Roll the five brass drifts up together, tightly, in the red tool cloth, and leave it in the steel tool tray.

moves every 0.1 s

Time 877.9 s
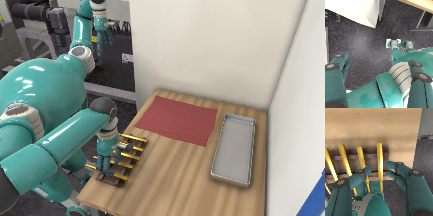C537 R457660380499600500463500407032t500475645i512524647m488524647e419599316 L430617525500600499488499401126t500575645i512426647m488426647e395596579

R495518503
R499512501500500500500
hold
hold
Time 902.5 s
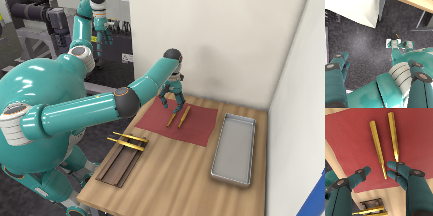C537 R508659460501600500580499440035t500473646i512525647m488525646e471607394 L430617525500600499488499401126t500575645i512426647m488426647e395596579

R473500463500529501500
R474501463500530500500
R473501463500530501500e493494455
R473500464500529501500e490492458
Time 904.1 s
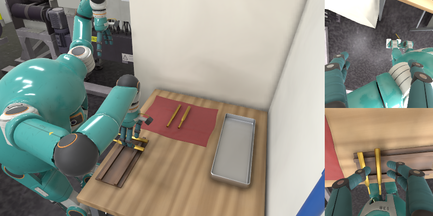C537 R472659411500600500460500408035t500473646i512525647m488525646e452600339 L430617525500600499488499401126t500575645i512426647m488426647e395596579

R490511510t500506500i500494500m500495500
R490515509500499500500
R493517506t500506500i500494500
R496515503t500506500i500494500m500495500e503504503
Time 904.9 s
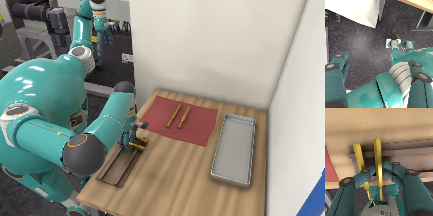C537 R468668415500600500461500408014t500486646i512517647m488517647e455603341 L430617525500600499488499401126t500575645i512426647m488426647e395597579

Rt500498500m500494500
Rt500506498i500496499m500496499
Rt500516494i500489496m500490496
Rt500524488i500482493m500484492
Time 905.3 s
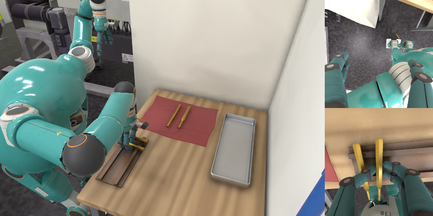C537 R468668415500600500461500408011t500487645i512516646m488514647e455603341 L430617525500600499488499401126t500575645i512426647m488426647e395597579

Rt500523488i500482493m500481491
R500499500t500523488i500482493m500480491
R501494500
R503487500500499500500
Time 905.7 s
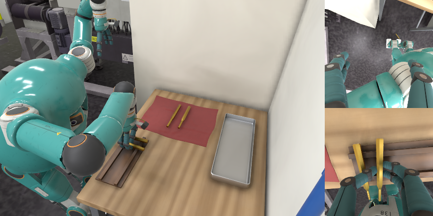C537 R468668415500600500461500408009t500489645i512515646m488514647e455603341 L430617525500600499488499401126t500575645i512426647m488426647e395597579

R506480504500495500500
R511477511500490500500
R517484523500482500500
R521495533499475500500
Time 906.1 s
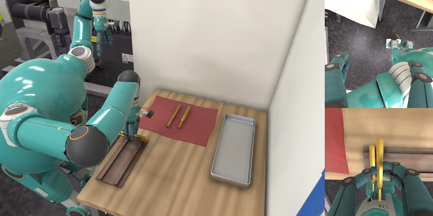C537 R472659418500600500472500404009t500489645i512515646m488514647e458601346 L430617525500600499488499401126t500575645i512426647m488426647e395597579

R523499538500471500500e521503538
R524499538500470500500e518502538
R524499538500469500500
R524500539500469500500
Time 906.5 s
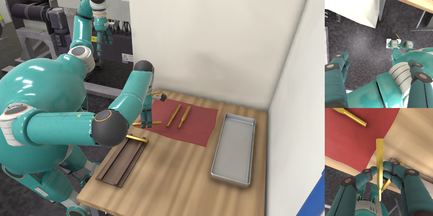C537 R484659437499600500522500403009t500489645i512515646m488514647e467602364 L430617525500600499488499401126t500575645i512426647m488426647e395596579

R524501539500470500500
R524499539501470499500
R524499538501470499500
R524499538501469499500
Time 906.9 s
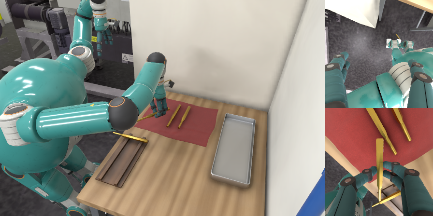C537 R493659452499600500559500419009t500489645i512515646m488514647e471606384 L430617525500600499488499401126t500575645i512426647m488426647e395596579

R524499538500469499500
R523501537500471499500
R518511529500477500500
R513521519501484499500
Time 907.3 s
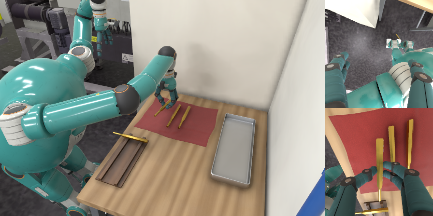C537 R504661470499600499590501455009t500489645i512515646m488514647e470609404 L430617525500600499488499401126t500575645i512426647m488426647e395596579

R507526509501492499500
R504525502
R506516498
R510506495
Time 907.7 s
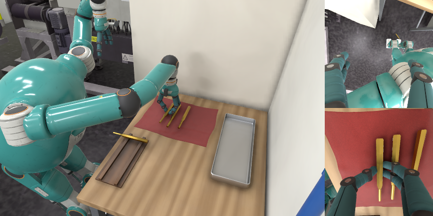C537 R507671472500600500593500462009t500489645i512515646m488514647e470614406 L430617525500600499488499401126t500575645i512426647m488426647e395596579

R511501495
R510501496t500523488m500482492
R506501497
hold
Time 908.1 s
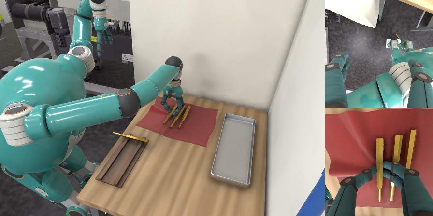C537 R511671470500600500592500462009t500489645i512515646m488514647e470615407 L430617525500600499488499401126t500575645i512426647m488426647e395596579

hold
hold
hold
hold
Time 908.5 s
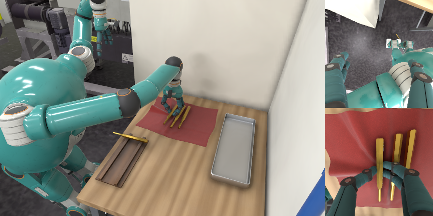C537 R511671470500600500592500462009t500489645i512515646m488514647e470615407 L430617525500600499488499401126t500575645i512426647m488426647e395596579

hold
R498501501
R495501502
R492501504
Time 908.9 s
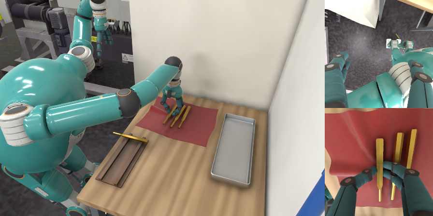C537 R510671470500600500592500462009t500489645i512515646m488514647e470615407 L430617525500600499488499401126t500575645i512426647m488426647e395596579

R490501505
R489501505
R490501504
R494500503
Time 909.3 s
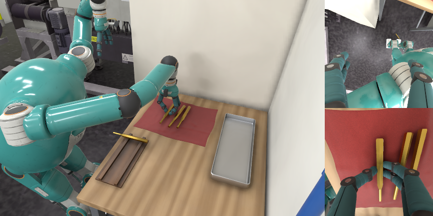C537 R506671472500600500592500462009t500489645i512516646m488515647e470614406 L430617525500600499488499401126t500575645i512426647m488426647e395596579

R497499502
R499498501
R502497500
R506498498
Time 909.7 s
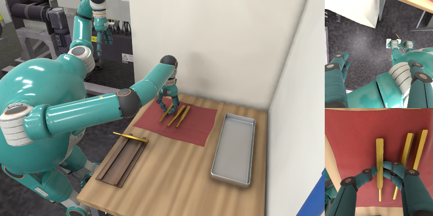C537 R506671472500600500592500462009t500489645i512516646m488515647e470614406 L430617525500600499488499401126t500575645i512426647m488426647e395596579

R509499496
R510499495
R509499496
R506499498
